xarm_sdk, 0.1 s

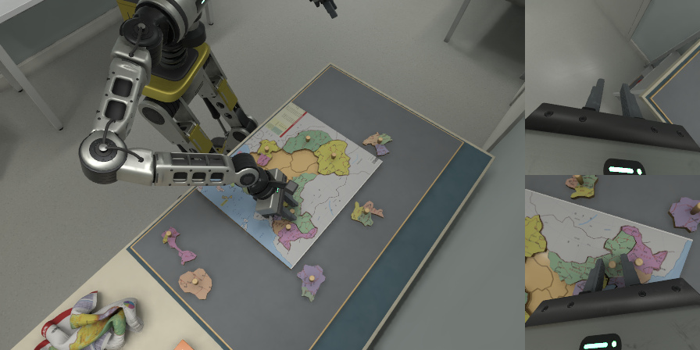R 485 -358 46, 56 11 -82, 21 -98 1, 30. L 379 360 124, 55 18 -82, 31 -95 0, 30. Base. Camera 564 -756 917, -19 47 -86, 93 36 -1
right.set_servo_cartesian([485.1, -358.4, 46.4, 179.4, -34.9, 12.5])
right.set_gripper_position(229)
left.set_servo_cartesian([379.5, 360.4, 124.1, 179.8, -35.1, 18.2])
left.set_gripper_position(231)
base.move(0.0, 0.0, 0.0)

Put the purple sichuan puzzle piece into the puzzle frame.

right.set_servo_cartesian([495.9, -380.5, 68.7, 179.4, -34.9, 11.0])
left.set_servo_cartesian([379.3, 360.5, 124.1, 179.8, -35.1, 18.2])
base.move(-0.3, 0.0, 0.0)
